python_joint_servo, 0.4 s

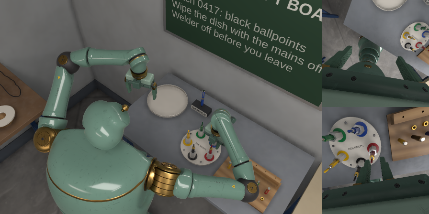R joints 46 68 -30 121 131 -136 113, 394 -362 992, 0 0 -100, -34 -94 -1, 24. L joints 129 11 -92 89 -98 117 -140, 412 -1 1201, 0 0 -100, 0 -100 0, 110. Torso joints 327. Base. Camera -318 -401 2166, 56 24 -79, 36 -93 -3
right.servo_j([0.802, 1.189, -0.532, 2.108, 2.288, -2.371, 1.968])
right.gripper.move(0.024)
left.servo_j([2.255, 0.197, -1.600, 1.557, -1.707, 2.035, -2.447])
left.gripper.move(0.110)
torso.move(0.327)
base.move(0.000, 0.000, 0.000)

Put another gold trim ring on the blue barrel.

right.servo_j([0.489, 1.327, -0.239, 1.978, 2.201, -2.218, 1.601])
left.servo_j([2.255, 0.198, -1.600, 1.557, -1.707, 2.035, -2.447])
